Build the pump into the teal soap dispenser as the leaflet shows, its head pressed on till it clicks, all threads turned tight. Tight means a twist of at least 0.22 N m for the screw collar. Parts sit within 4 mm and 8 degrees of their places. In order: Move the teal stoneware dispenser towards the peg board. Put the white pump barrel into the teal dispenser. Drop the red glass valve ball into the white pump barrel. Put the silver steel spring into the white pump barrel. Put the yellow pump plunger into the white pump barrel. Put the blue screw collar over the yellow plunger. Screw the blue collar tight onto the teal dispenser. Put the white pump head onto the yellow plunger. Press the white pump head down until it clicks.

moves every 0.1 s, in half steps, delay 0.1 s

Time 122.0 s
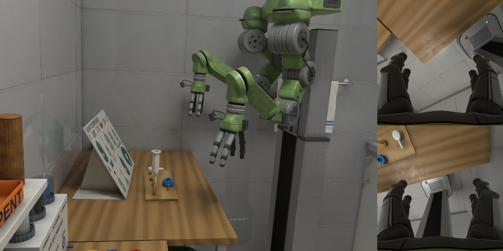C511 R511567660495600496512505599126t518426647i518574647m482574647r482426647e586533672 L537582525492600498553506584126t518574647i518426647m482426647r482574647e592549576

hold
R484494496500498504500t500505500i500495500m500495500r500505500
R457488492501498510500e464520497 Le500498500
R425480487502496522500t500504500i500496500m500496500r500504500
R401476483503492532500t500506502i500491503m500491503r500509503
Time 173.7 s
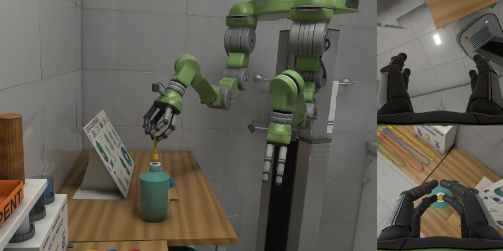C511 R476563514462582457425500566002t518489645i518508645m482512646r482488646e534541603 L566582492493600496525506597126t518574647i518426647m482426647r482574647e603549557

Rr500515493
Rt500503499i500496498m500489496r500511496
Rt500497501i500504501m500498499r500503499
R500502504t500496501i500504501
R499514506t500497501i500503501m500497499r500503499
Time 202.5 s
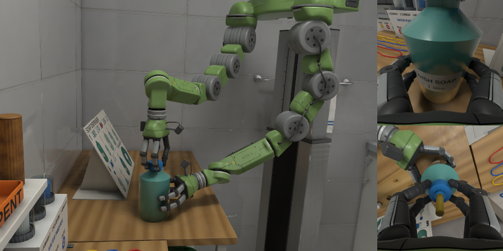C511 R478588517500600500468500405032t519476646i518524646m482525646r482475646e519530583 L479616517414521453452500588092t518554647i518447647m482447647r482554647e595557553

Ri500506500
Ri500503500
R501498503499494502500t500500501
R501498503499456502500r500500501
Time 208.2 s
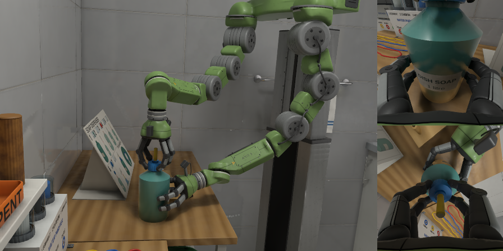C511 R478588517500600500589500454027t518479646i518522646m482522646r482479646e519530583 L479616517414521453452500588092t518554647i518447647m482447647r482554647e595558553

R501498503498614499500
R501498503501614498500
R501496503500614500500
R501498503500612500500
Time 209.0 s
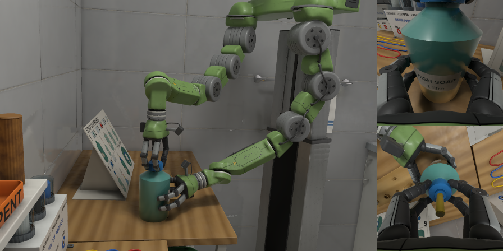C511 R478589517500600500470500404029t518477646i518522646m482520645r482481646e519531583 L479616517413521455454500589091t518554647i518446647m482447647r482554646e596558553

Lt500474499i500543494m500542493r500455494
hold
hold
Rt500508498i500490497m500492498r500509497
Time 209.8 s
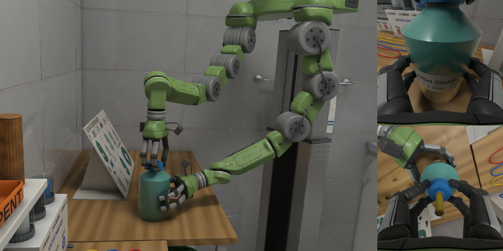C511 R478588517500600499469499405034t519474647i518524646m482520646r482480646e519531583 L479616517414521454453500588092t518554647i518446647m482447647r482554647e596558553

Rt500499500i500502500m500503500r500496500
Rt500495500i500506500m500508501r500490500
Ri500506500r500489500
Rt500497500i500504500m500506501r500491500
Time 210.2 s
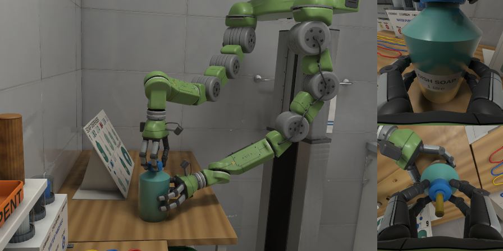C511 R478588517500600500468500405039t519472646i518527646m482524646r482475646e519531583 L479616517414521453452500588092t518554647i518446647m482447647r482554647e595558553

Rr500497500
R503486503m500502500
R503462503r500501500
R501430503t500505500i500496500m500495500r500504500
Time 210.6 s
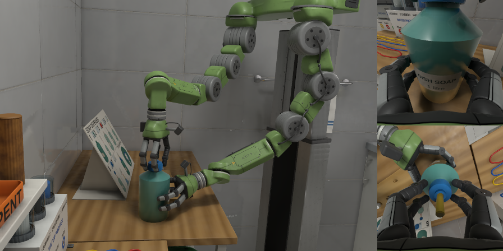C511 R478588517500600500468500405046t519469647i518531646m482530647r482468646e519531583 L479616517414521453452500588092t518554647i518446647m482447647r482554647e595558553

R500400504500496500500m500495500r500504500 Li500542494m500541494r500456494
R492406523500476500500t500505500i500496500r500504500
R477442558500448500500i500497500r500504500
R465488585502424501500
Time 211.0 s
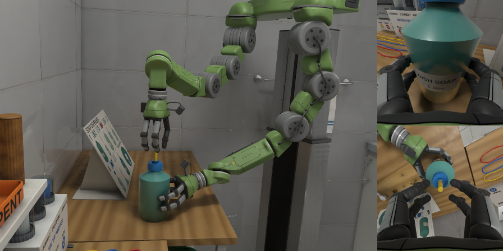C511 R477571518500600499474499403038t519474646i518527646m482526647r482472646e518527582 L479616517414521453452500588092t518554647i518446647m482447647r482554647e595558553

R460520592502412501500t500498500i500501500m500502500r500500501
R464538589503410499500t500501500i500499500m500498500r500501500
R468540584503410499500t500501500m500499500r500501500
R473536578502410501500
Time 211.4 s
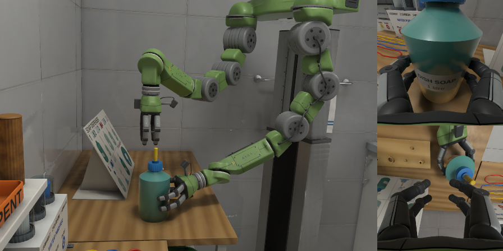C511 R470573535500600499532499405036t519474647i518526646m482526647r482473647e517533593 L479616517414521453452500588092t518554647i518446647m482447647r482554647e595558553

R478534576502408501500
R482534573502408501500
R484534572500408500500
R487532571500410500500
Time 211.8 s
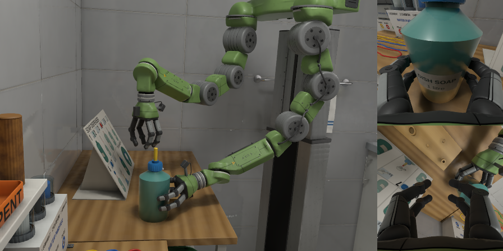C511 R465580551500600500583500444034t519475646i518525646m482525647r482474646e518538604 L479616517414521453452500588092t518554647i518446647m482447647r482554647e595558553

R490532570501410503500
R491532570501410503500
R494532569500410500500
R496532570500410500500
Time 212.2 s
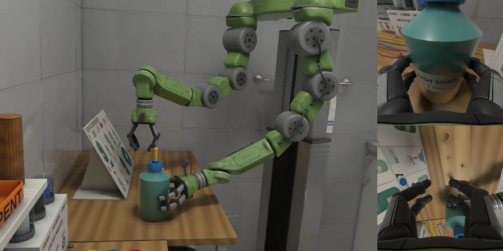C511 R462587565500600499600500506034t519475646i518525646m482525647r482475646e521542613 L479616517414521453452500588092t518554647i518446647m482447647r482554647e595558553

R500534572502408501500
R502534575502408501500
R503534578500410500500
R508536582500410500500
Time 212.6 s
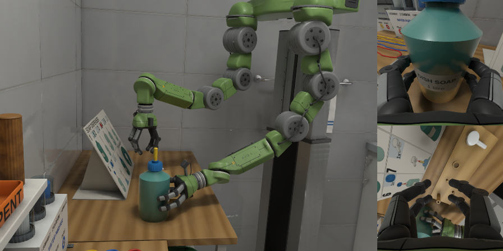C511 R461594580500600500576500565034t519475646i518525646m482525647r482475646e525544622 L479616517414521453452500588092t518554647i518446647m482447647r482554647e595558553

R511538585501410503500
R515542591501410503500
R518546599500414500500
R519542593500430500500
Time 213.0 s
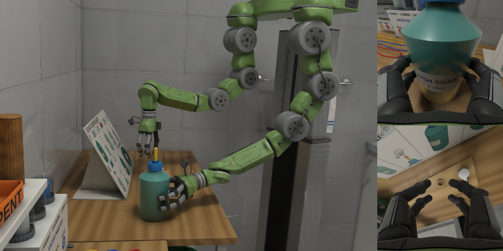C511 R463603598500600499521501598034t519475646i518525646m482525647r482475646e533547631 L479616517414521453452500588092t518554647i518446647m482447647r482554647e595558553

R516534574502456501500
R510520548502478501500
R506508522
R502502505500498500500
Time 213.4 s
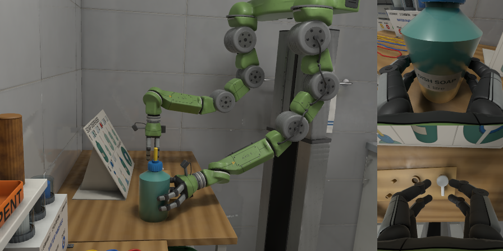C511 R466610614500600499485501599034t519475646i518525646m482525647r482475646e540549636 L479616517414521453452500588092t518554647i518446647m482447647r482554647e595558553

hold
R501498498
hold
hold
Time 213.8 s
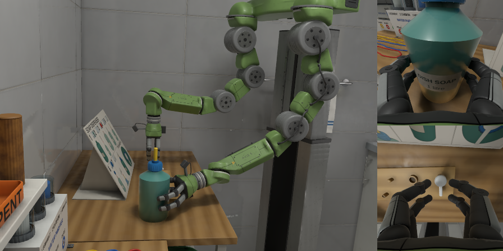C511 R466610614500600499484501599034t519475646i518525646m482525647r482475646e540549636 L479616517414521453452500588092t518554647i518446647m482447647r482554647e595558553

hold
hold
hold
R503500499
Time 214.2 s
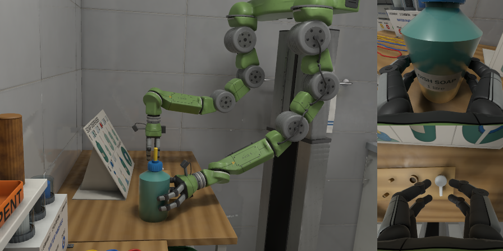C511 R466610614500600499484501599034t519475646i518525646m482525647r482475646e540549636 L479616517414521453452500588092t518554647i518446647m482447647r482554647e595558553

hold
hold
hold
R502514501
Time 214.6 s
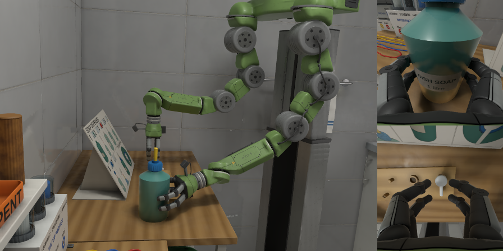C511 R466610614500600499484501599034t519475646i518525646m482525647r482475646e540549636 L479616517414521453452500588092t518554647i518446647m482447647r482554647e595558553

R501532503
R501546503
R501552503t500502500i500498500m500497500r500503500
R502544501t500508500i500493500m500492500r500508500
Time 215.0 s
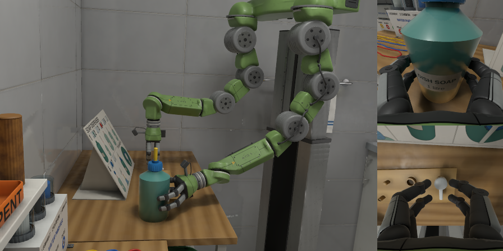C511 R466616614500600499484501599034t519475646i518525646m482525647r482475646e540551636 L479616517414521453452500588092t518554647i518446647m482447647r482554647e595558553

R502530501t500511500i500489500m500489500r500511500
R502514501t500502499i500498499m500497499r500503499
Rt500506498i500491498m500490497r500510497
Rt500503500i500497500m500497500r500504500
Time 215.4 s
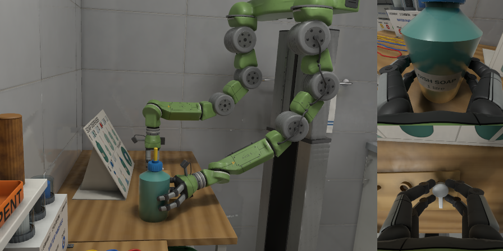C511 R466623614500600499484501599017t519484646i518517646m482516646r482483646e539552636 L479616517414521453452500588092t518554647i518446647m482447647r482554647e595558553

Rt500503501i500498501r500503501
Rt499500500i500498500m500498500r500501500
Rt500505497i500490496m500489495r500509496
Rt500510494i500483492m500482491r500516492
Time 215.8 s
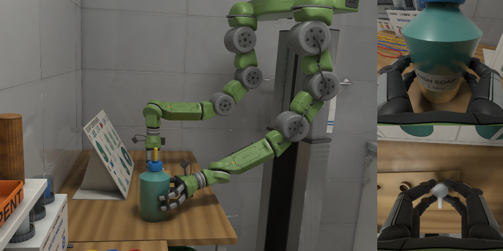C511 R466623614500600499484501599015t519485647i518516646m482515647r482486646e539552636 L479616517414521453452500588092t518554647i518446647m482447647r482554647e595558553

Rt500511495
R502494501m500486494
R502478501m500487495
R501458498
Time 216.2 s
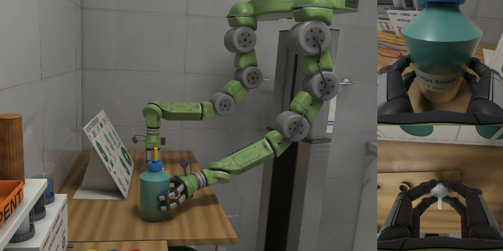C511 R466623614500600499484501599010t519487645i518513644m482511644r482488645e540552636 L479616517414521453452500588092t518554647i518446647m482447647r482554647e595558553

R504434486500498500500
R508418471m500487494
R515420441500496500500
R519434415500494500500
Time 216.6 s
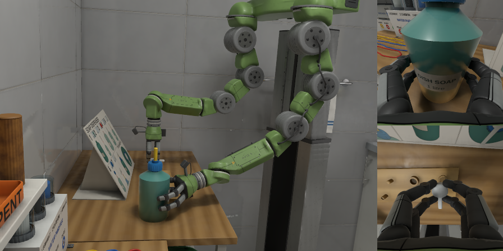C511 R466611611500600499483501599010t519487645i518513644m482511645r482488645e540549636 L479616517414521453452500588092t518554647i518446647m482447647r482554647e595558553

R522442398500494500500
R521444396501494498500
R523446397501492498500
R523448397498492499500
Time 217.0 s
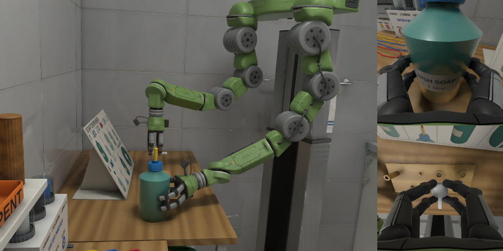C511 R470598592500600500479500598010t519487645i518513644m482511645r482488645e537545630 L479616517414521453452500588092t518554647i518446647m482447647r482554647e595558553

R523446397498492499500
R523446397498492499500
R523446397498492499500
R525446397498492499500
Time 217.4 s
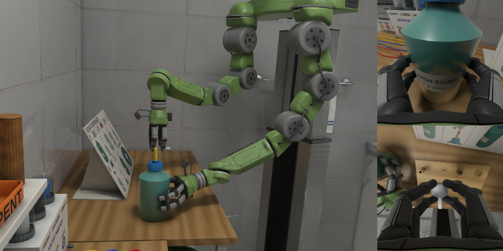C511 R475587570500600500473500596010t519487645i518513644m482511645r482488645e532540620 L479616517414521453452500588092t518554647i518446647m482447647r482554647e595558553

R524446399500492500500
R522446398499492502500
R522446398497492501500
R522446398498494499500
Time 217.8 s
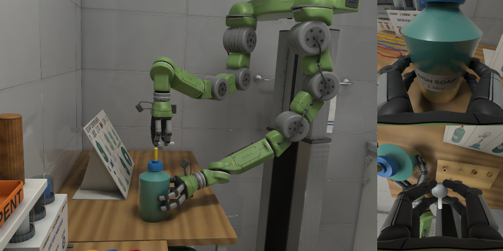C511 R479576548500600501468499595010t519487645i518513644m482511645r482488645e527531606 L479616517414521453452500588092t518554647i518446647m482447647r482554647e595558553

R523448401498494499500
R521450407
R517460427497498501500
R511470448497498501500
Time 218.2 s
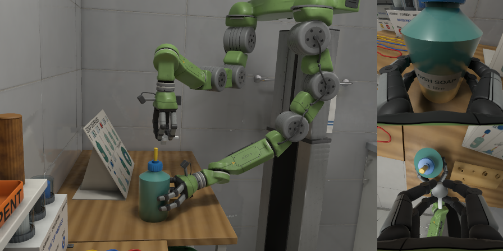C511 R484566527500600501464500593010t519487645i518513644m482511645r482488645e524521590 L479616517414521453452500588092t518554647i518446647m482447647r482554647e595558553

R508484475
hold
hold
hold
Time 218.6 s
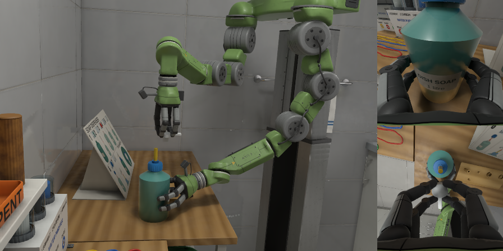C511 R486562519500600500463500593010t519487645i518513644m482511645r482488645e523516585 L479616517414521453452500588092t518554647i518446647m482447647r482554647e595558553

hold
hold
hold
hold
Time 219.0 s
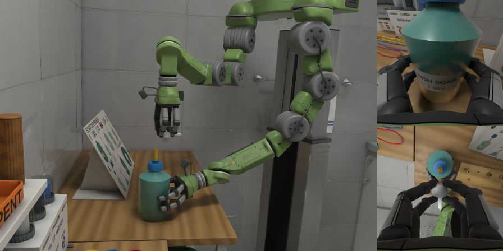C511 R486562519500600500463500593010t519487645i518513644m482511645r482488645e523517585 L479616517414521453452500588092t518554647i518446647m482447647r482554647e595558553

hold
R500498504
hold
R500498504
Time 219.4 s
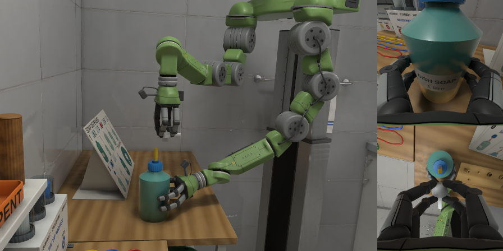C511 R485562520500600500463500593010t519487645i518513644m482511645r482488645e523517585 L479616517414521453452500588092t518554647i518446647m482447647r482554647e595558553

hold
hold
R480504496t499516492i500477488m500478488r500524487
R462510488t499521489i500469482m500470482r500531481
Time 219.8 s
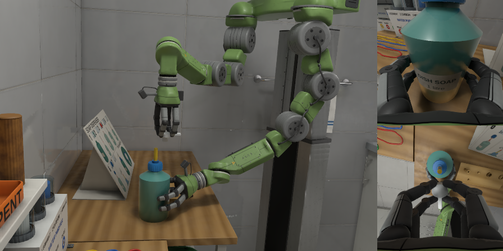C511 R485562520500600500463500593010t519487645i518513644m482511645r482488645e523517585 L479616517414521453452500588092t518554647i518446647m482447647r482554647e595558553

R464518489t499522489m500469482r500532481
R476526494t499521489m500470482
R489526500r500531481
R499522502
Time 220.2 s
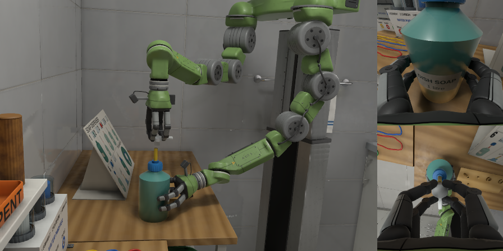C511 R478566517500600500463500593007t519489644i518512644m482510644r482489644e519515582 L479616517414521453452500588092t518554647i518446647m482447647r482554647e595558553

R503520503
R503522503500498500500
R502520505
hold
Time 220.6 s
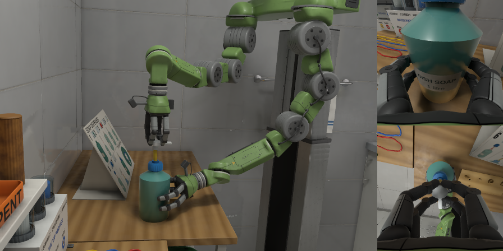C511 R478569517500600499463501593000t521495642i518509643m482509644r482488644e519517582 L479616517414521453452500588092t518554647i518446647m482447647r482554647e595558553

Rt498513492i500474485r500531482
Rt498512493m500472484r500530483
R501514503i500475486m500473484r500529483
R501520503
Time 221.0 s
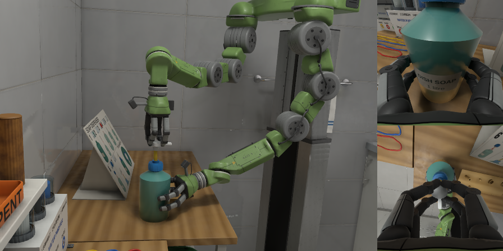C511 R478570517500600499462501593000t521495642i518509643m482509643r482488644e519517582 L479616517414521453452500588092t518554647i518446647m482447647r482554647e595558553

R500526504
R500532504
R500536504t497513492i500474485m500472483r500531482
R500536504t497515491i500472483m500470482r500533481
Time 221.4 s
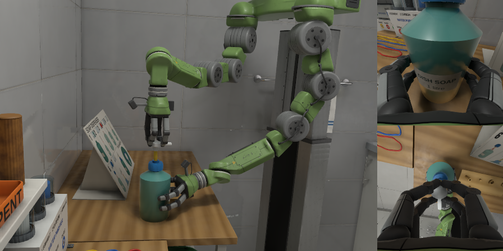C511 R478570517500600499463501593000t521495642i518509642m482508643r482488643e518518582 L480616518414521453452500588092t518554647i518446647m482447647r482554647e595558553

R500536504t497516490i500470481m500469480r500535479
Rt497517489i500469480m500468479r500536478
hold
hold
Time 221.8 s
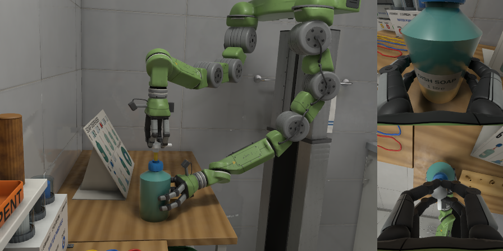C511 R478571517500600499463501593000t521495642i518508642m482508642r482488643e518518582 L480616518414521453452500588092t518554647i518446647m482447647r482554646e595558553

R500516504m500467479r500537477
R500502504t497517489i500468479m500467478
R499490502
R500480500
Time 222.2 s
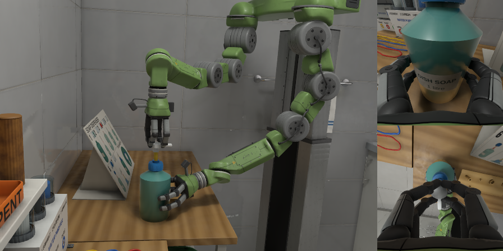C511 R478571517500600499463501593000t521495642i518508642m482508643r482488643e519518582 L479616518414521453452500588092t518554647i518446647m482447647r482554647e595558553

R504476502
R505480504
Ri500469480m500467478
Li499541494m499540494r499455494
